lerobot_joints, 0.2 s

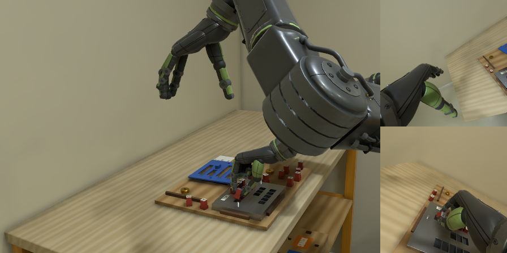R joints 70 22 -93 123 15 -94 110, 444 12 63, 28 22 -93, 96 -15 26, 2, tips 15 35 124, 16 58 125, 6 45 62, -10 42 56, -22 42 51. L joints 116 58 -73 109 -93 100 -130, 443 254 369, 0 0 -100, -100 0 0, 96, tips 15 12 123, 21 -106 124, 4 -106 125, -13 -107 122, -28 -104 102. Torso joints 421. Base. Camera 147 936 515, 40 -87 -27, -91 -41 -5
{"right_j1.pos": 70.5, "right_j2.pos": 22.5, "right_j3.pos": -93.2, "right_j4.pos": 123.0, "right_j5.pos": 15.3, "right_j6.pos": -94.5, "right_j7.pos": 110.0, "right_grip.pos": 2, "right_thumb_x.pos": 14.8, "right_thumb_y.pos": 34.9, "right_thumb_z.pos": 123.9, "right_index_x.pos": 15.8, "right_index_y.pos": 57.8, "right_index_z.pos": 125.3, "right_middle_x.pos": 6.5, "right_middle_y.pos": 45.3, "right_middle_z.pos": 62.4, "right_ring_x.pos": -9.7, "right_ring_y.pos": 42.3, "right_ring_z.pos": 56.2, "right_little_x.pos": -22.0, "right_little_y.pos": 41.9, "right_little_z.pos": 50.9, "left_j1.pos": 116.4, "left_j2.pos": 57.6, "left_j3.pos": -72.9, "left_j4.pos": 108.9, "left_j5.pos": -92.8, "left_j6.pos": 99.5, "left_j7.pos": -129.8, "left_grip.pos": 100, "left_thumb_x.pos": 15.0, "left_thumb_y.pos": 12.0, "left_thumb_z.pos": 123.1, "left_index_x.pos": 21.1, "left_index_y.pos": -105.6, "left_index_z.pos": 124.2, "left_middle_x.pos": 4.0, "left_middle_y.pos": -106.2, "left_middle_z.pos": 125.3, "left_ring_x.pos": -12.6, "left_ring_y.pos": -106.9, "left_ring_z.pos": 121.5, "left_little_x.pos": -28.2, "left_little_y.pos": -104.4, "left_little_z.pos": 102.2, "t1.pos": 420.9, "forward.pos": 0.0, "left.pos": 0.0, "turn_left.pos": 0.0}

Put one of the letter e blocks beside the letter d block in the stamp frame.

{"right_j1.pos": 69.3, "right_j2.pos": 20.8, "right_j3.pos": -93.0, "right_j4.pos": 121.7, "right_j5.pos": 14.6, "right_j6.pos": -96.6, "right_j7.pos": 111.6, "right_grip.pos": 0, "right_thumb_x.pos": 16.1, "right_thumb_y.pos": 46.2, "right_thumb_z.pos": 120.2, "right_index_x.pos": 17.4, "right_index_y.pos": 45.9, "right_index_z.pos": 121.2, "right_middle_x.pos": 6.4, "right_middle_y.pos": 44.7, "right_middle_z.pos": 63.0, "right_ring_x.pos": -9.8, "right_ring_y.pos": 42.4, "right_ring_z.pos": 56.0, "right_little_x.pos": -21.7, "right_little_y.pos": 41.9, "right_little_z.pos": 50.8, "left_j1.pos": 116.4, "left_j2.pos": 57.6, "left_j3.pos": -72.9, "left_j4.pos": 108.8, "left_j5.pos": -92.8, "left_j6.pos": 99.5, "left_j7.pos": -129.9, "left_grip.pos": 100, "left_thumb_x.pos": 15.0, "left_thumb_y.pos": 12.0, "left_thumb_z.pos": 123.1, "left_index_x.pos": 21.1, "left_index_y.pos": -105.6, "left_index_z.pos": 124.2, "left_middle_x.pos": 4.0, "left_middle_y.pos": -106.2, "left_middle_z.pos": 125.3, "left_ring_x.pos": -12.6, "left_ring_y.pos": -106.9, "left_ring_z.pos": 121.5, "left_little_x.pos": -28.2, "left_little_y.pos": -104.4, "left_little_z.pos": 102.2, "t1.pos": 420.9, "forward.pos": 0.0, "left.pos": 0.0, "turn_left.pos": 0.0}
